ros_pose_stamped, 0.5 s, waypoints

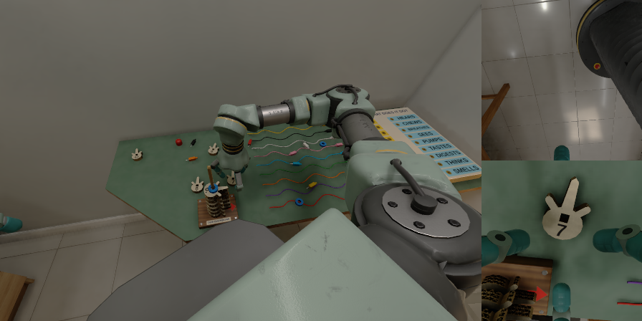R 411 -237 52, 0 1 -100, -73 -68 0, 60, tips 0 -38 140, 33 19 140, -33 19 140. L 348 240 340, 0 0 -100, 0 -100 0, 142, tips 0 82 147, 71 -41 147, -71 -41 147. Base. Head -34 50. Camera 88 -43 598, 53 -36 -77, -56 -83 0
right_pose: {position: {x: 0.4106, y: -0.2368, z: 0.0523}, orientation: {x: -0.918, y: 0.397, z: 0.002, w: 0.003}}
right_gripper: {position: 0.0600}
right_thumb: {thumb_x: 0.0000, thumb_y: -0.0381, thumb_z: 0.1401}
right_index: {index_x: 0.0329, index_y: 0.0188, index_z: 0.1398}
right_middle: {middle_x: -0.0330, middle_y: 0.0188, middle_z: 0.1399}
left_pose: {position: {x: 0.3479, y: 0.2404, z: 0.3395}, orientation: {x: 1.000, y: 0.000, z: 0.000, w: 0.000}}
left_gripper: {position: 0.1421}
left_thumb: {thumb_x: 0.0000, thumb_y: 0.0820, thumb_z: 0.1466}
left_index: {index_x: 0.0711, index_y: -0.0410, index_z: 0.1465}
left_middle: {middle_x: -0.0711, middle_y: -0.0410, middle_z: 0.1465}
base: {forward: 0.0000, left: 0.0000, turn_left: 0.000}
head: {pan: -0.599, tilt: 0.877}

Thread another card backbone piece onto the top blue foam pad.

right_pose: {position: {x: 0.4116, y: -0.2382, z: 0.0114}, orientation: {x: -0.918, y: 0.397, z: 0.003, w: 0.003}}
right_gripper: {position: 0.0608}
right_thumb: {thumb_x: 0.0000, thumb_y: -0.0383, thumb_z: 0.1396}
right_index: {index_x: 0.0327, index_y: 0.0187, index_z: 0.1399}
right_middle: {middle_x: -0.0332, middle_y: 0.0190, middle_z: 0.1400}
left_pose: {position: {x: 0.3481, y: 0.2406, z: 0.3394}, orientation: {x: 1.000, y: 0.000, z: 0.000, w: 0.000}}
base: {forward: 0.0001, left: 0.0001, turn_left: 0.000}
